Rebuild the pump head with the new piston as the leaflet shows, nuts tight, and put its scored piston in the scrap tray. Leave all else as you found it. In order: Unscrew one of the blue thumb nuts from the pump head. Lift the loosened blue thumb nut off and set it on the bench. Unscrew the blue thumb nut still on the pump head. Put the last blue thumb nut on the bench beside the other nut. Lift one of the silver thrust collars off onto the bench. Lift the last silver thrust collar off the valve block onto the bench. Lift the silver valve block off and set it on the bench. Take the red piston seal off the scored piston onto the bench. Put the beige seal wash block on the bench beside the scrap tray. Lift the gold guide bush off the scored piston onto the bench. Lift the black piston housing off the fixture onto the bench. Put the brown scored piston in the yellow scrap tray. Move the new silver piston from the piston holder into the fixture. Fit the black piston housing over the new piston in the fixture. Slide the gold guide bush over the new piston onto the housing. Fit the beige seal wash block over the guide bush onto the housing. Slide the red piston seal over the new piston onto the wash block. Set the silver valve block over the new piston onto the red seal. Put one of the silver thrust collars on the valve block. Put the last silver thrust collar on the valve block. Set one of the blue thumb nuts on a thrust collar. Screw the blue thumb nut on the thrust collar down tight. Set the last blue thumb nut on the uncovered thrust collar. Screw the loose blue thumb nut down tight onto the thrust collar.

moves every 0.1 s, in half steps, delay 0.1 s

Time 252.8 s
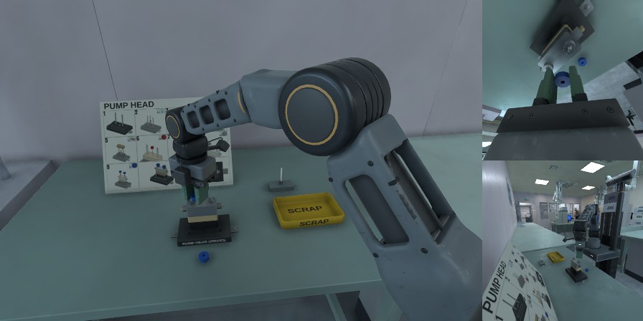C529 R473601385500600500576500435024e529522326

R525506477500604500500
R525506477500604500500
R523510479498606500500
R523512481498606500500
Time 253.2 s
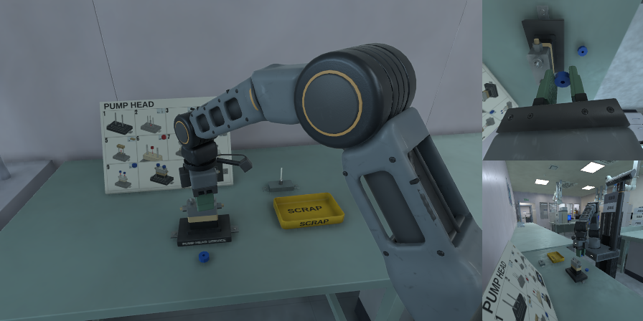C529 R478603380500600500508500400024e532518322

R523512481500604500500
R523514479500604500500
R523516481500604500500
R520518482498604500500
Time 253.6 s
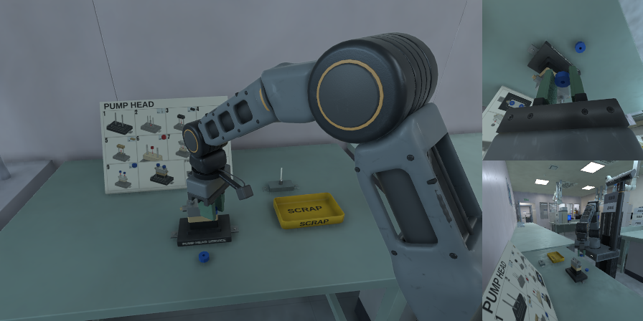C529 R483606375500600500435500424024e535516320

R518520482498604502500
R518522484500604502500
R518526486500604500500
R514528488500604500500
